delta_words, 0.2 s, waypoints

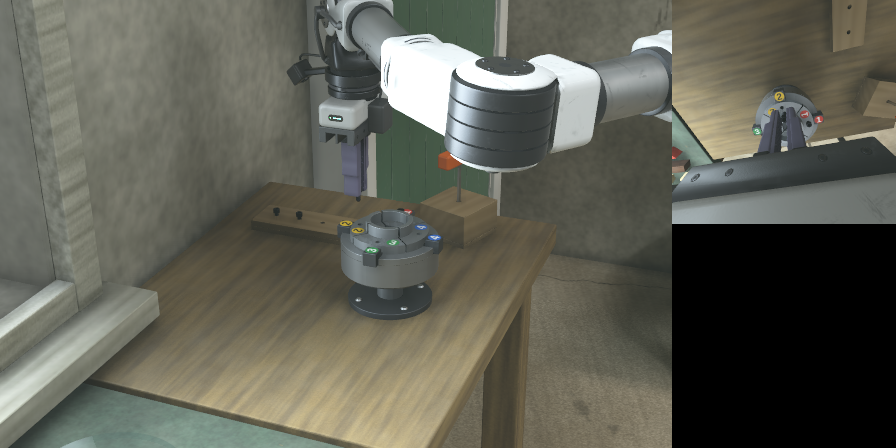R 10 532 1246, 0 100 0, 40 0 91, 9. Base. Camera 687, -1 43 90, 100 3 0

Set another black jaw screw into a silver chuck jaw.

R right 2 down 13 near 5 tipaway 0 close 9 B500499500
